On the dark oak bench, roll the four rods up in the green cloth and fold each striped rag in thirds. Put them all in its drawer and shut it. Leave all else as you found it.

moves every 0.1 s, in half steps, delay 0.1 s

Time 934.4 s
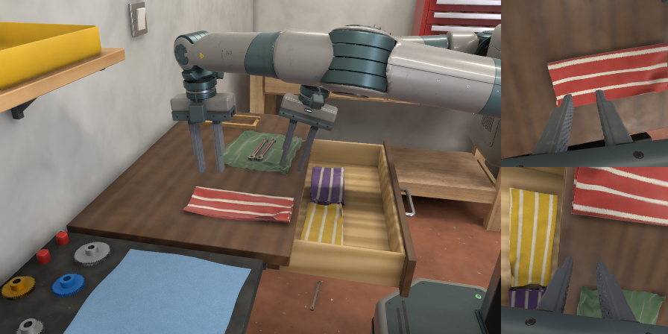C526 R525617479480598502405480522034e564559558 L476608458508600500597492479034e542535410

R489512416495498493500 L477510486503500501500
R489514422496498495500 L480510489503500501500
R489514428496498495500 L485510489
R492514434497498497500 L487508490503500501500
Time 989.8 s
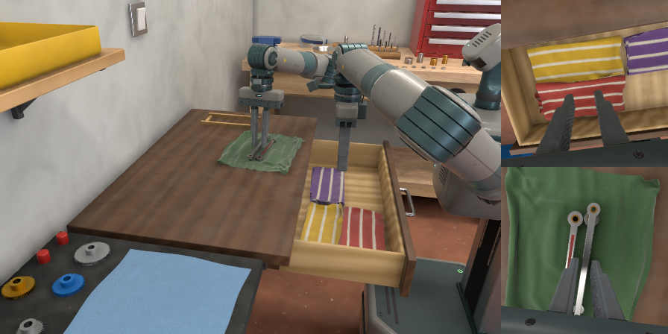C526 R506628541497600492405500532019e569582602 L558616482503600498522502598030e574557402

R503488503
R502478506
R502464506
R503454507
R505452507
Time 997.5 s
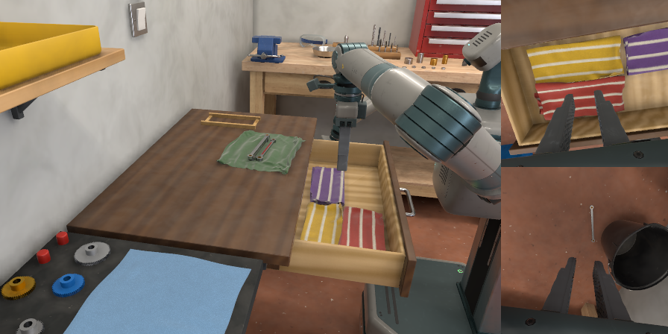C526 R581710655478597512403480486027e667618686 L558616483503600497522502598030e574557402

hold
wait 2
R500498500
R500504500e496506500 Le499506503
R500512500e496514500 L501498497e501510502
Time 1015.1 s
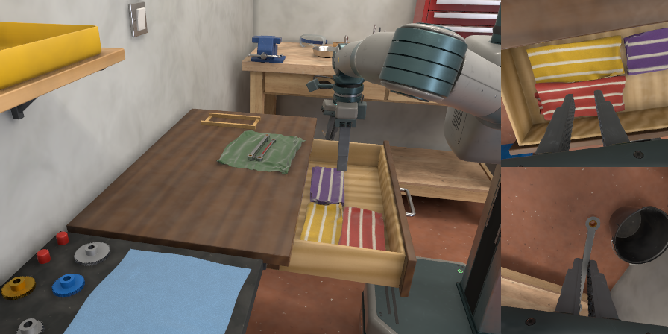C526 R585668658487597520401489489010e662574685 L558617483503600497522502598030e563531402

R502462499e497464499 Le489484505
R502464499e497468499 L502496499e491486504
R502468499e497472499 Le491486504
R501472497e496476500
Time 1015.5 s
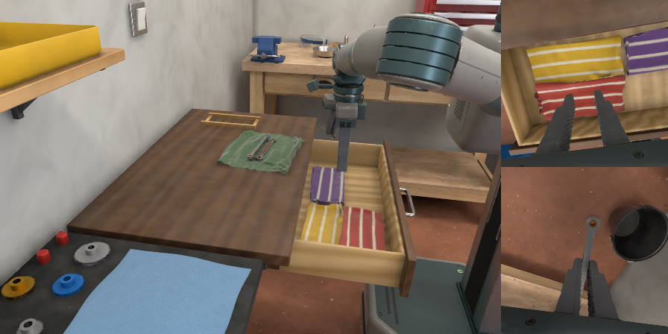C526 R585663658487597520401489489010e662569685 L558616483503600497522502598030e561529402

R501476497e496480500
R499480498e498484501
R500482500e496486500
hold
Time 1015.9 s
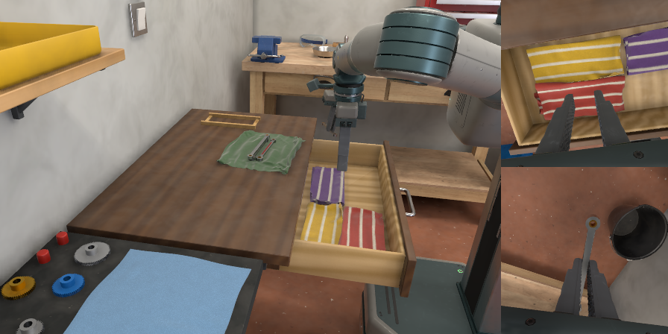C526 R585659658487597520401489489010e662565685 L558616483503600497522502598030e560527403

hold
hold
hold
R500472494
R496446491503504501500
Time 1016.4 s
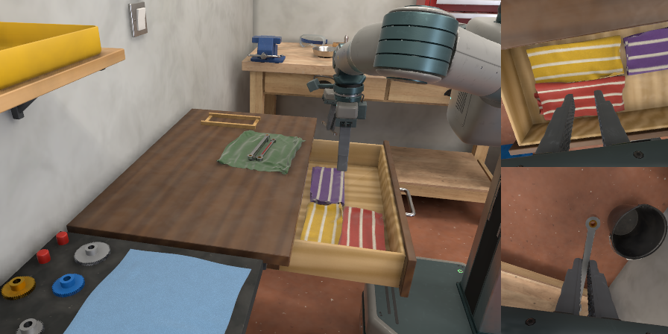C526 R585658658487597520401489489010e662564685 L558616483503600497522502598030e560527403

R492414486
R490392482504506498500
R488376481504508498500 L501498497
R484366478504508498500
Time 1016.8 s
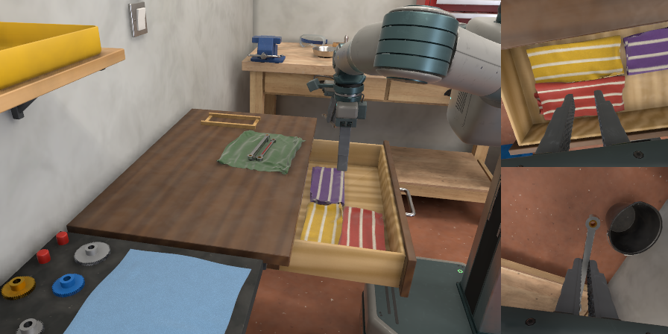C526 R584647656487597522401489491010e662562686 L558616483503600497522502598030e560527403

R483368475504510498500
R482376473503510497500
R481398471503510497500e444466491
R478422468504508498500
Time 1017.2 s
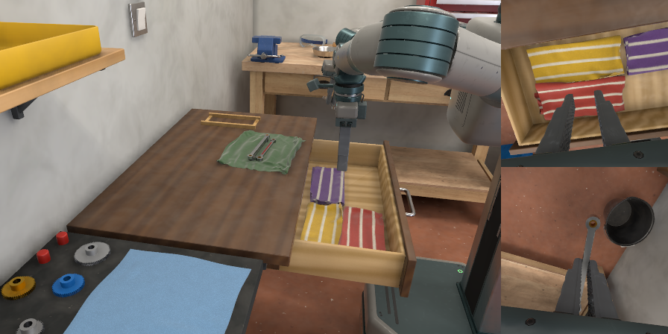C526 R580623652490597524401490497010e655556685 L558616483503600497522502598030e560527403

R476450463502508499500
R473472457502508499500
R468484449502508499500
R463488438502510499500
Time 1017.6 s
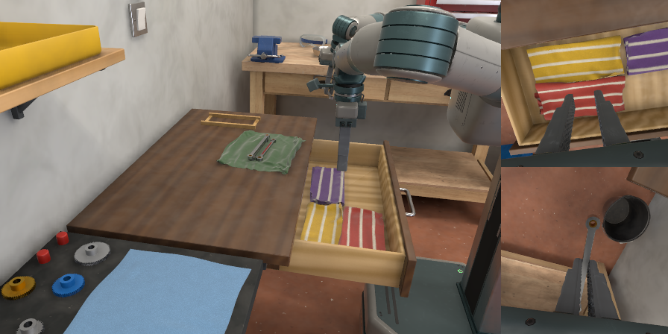C526 R576615646492596525400491501010e645553683 L558616483503600497522502598030e560527403

R458490426502510499500
R452490416502510499500
R448492407500510500500
R445492400500510500500e381484444
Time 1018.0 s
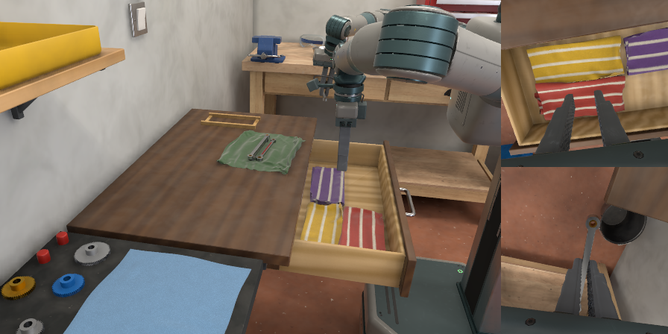C526 R570614636494596527401492507010e632553679 L558616483503600497522502598030e560527403

R442492394500510500500e378464432
R438492389502510499500e377460424
R436492384502510499500e376458411
R434494380500510500500e381458403
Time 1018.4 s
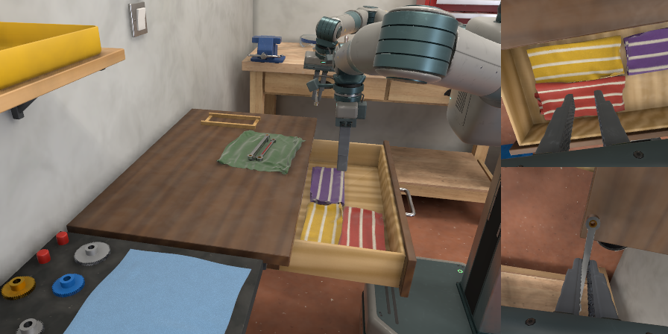C526 R558614616497596528401493513010e607547665 L558616483503600497522502598030e560527403

R434494378500510500500e387466396
R433494376500510500500e394478393
R433494376500510500500
R433494376500510500500
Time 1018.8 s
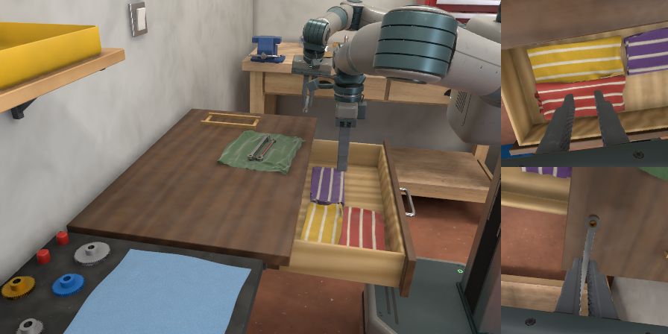C526 R547613596499596528402494519010e589542647 L558616483503600497522502598030e560527403

R434494378500510500500e418472378
R435494382500508500500e425472373
R437494387501508502500e435478377
R439496391501508502500e444494382
